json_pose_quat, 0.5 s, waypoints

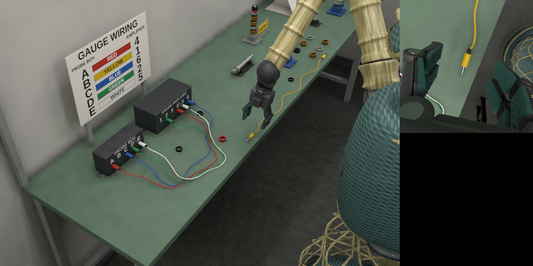R 504 -303 90, 12 -2 -99, -91 39 -12, 74. Base. Camera 454 1111 1226, 15 -74 -65, -98 -19 0
{"arm": {"position": [0.504, -0.303, 0.090], "rotation": [0.044, -0.549, 0.834, -0.041], "gripper": 0.074}, "base": [0.000, 0.000, 0.000]}

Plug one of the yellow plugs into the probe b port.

{"arm": {"position": [0.509, -0.307, 0.019], "rotation": [-0.001, -0.550, 0.835, -0.001], "gripper": 0.030}}
